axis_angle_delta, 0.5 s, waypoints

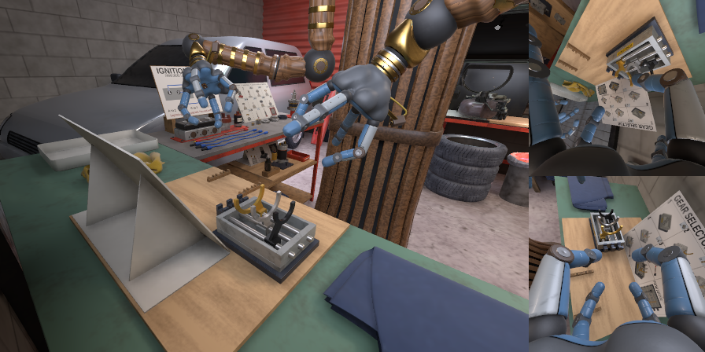R 371 -392 267, 45 64 -62, 57 -74 -35, 80, tips 0 -50 179, 49 0 179, 0 50 179, -49 0 178. L 393 -68 245, 24 -55 -80, 16 83 -53, 80, tips 0 50 179, 146 0 158, 0 -50 179, -146 0 157. Base. Camera 876 114 395, -77 -48 -42, -54 84 3

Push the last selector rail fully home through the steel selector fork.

done
